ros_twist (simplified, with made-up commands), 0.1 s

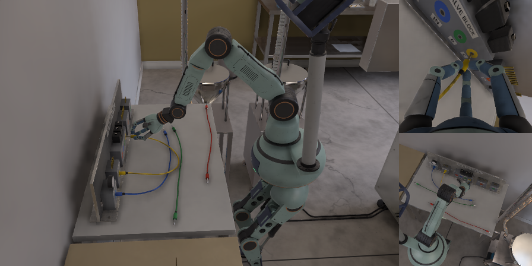R 612 -104 914, 79 -11 -61, 18 -90 39, 14, tips 0 -14 149, 14 8 147, -11 9 150. Base. Camera 437 1266 1856, -7 -82 -57, -100 7 2

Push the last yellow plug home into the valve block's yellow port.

twist: {linear: {x: 0.028, y: 0.000, z: -0.001}, angular: {x: 0.00, y: 0.00, z: 0.00}}
gripper: {position: 0.000}
thumb: {thumb_x: 0.000, thumb_y: 0.000, thumb_z: 0.000}
index: {index_x: 0.000, index_y: 0.000, index_z: 0.000}
middle: {middle_x: 0.000, middle_y: 0.000, middle_z: 0.000}
cmd_vel: {linear: {x: 0.000, y: 0.000}, angular: {z: 0.00}}
